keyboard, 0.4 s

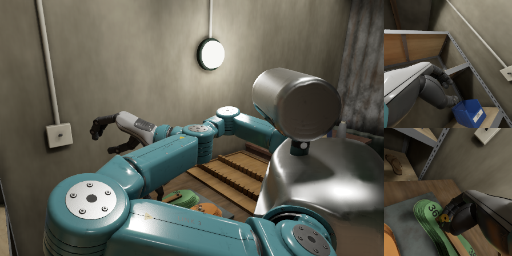R -135 541 829, 0 100 -1, -87 1 49, 15, tips 13 31 124, 23 62 125, 6 60 125. L -200 221 587, -79 55 27, 58 81 4, 31, tips 15 -24 124, 24 -70 125, 6 -70 125. Base. Camera 614, 0 30 95, 100 0 0

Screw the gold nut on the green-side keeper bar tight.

R> d1 f1 e48 x15 thumb 2 0 0
